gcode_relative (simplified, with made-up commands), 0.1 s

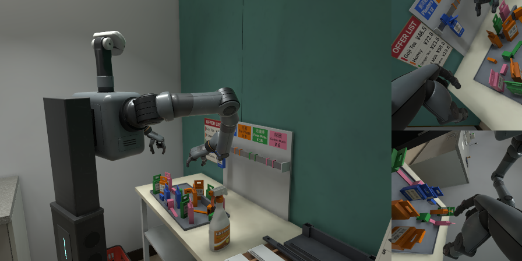R 524 -45 218, 34 51 -79, -75 65 9, 43, tips 17 6 124, 27 86 125, 6 44 75, -13 40 66. L 542 277 231, 13 12 -98, -70 71 -1, 28, tips 17 -16 124, 26 -76 125, 6 -44 75, -13 -40 66. Base. Camera -526 -975 667, 74 65 -18, 66 -75 -2

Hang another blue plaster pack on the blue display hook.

T1 G91 G1 X-9.3 Y1.5 Z-4.3 A-0.2 B0.0 C8.2 S42.7
